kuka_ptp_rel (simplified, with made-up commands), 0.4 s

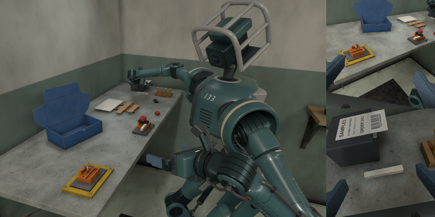R joints 100 89 -113 66 -137 85 100, 270 -821 75, -34 -72 -61, -91 42 0, 110. L joints -19 56 53 131 126 -76 138, 319 277 237, 43 -84 -34, -90 -41 -14, 110. Torso joints 338. Base. Camera 450 764 585, -20 -90 -39, -98 20 4

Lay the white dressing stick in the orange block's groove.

R: PTP_REL {A1 -5.26, A2 -2.42, A3 -2.83, A4 -8.27, A5 4.45, A6 -8.58, A7 0.86}
L: PTP_REL {A1 -0.02, A2 -0.08, A3 0.08, A4 -0.01, A5 0.03, A6 -0.08, A7 -0.03}
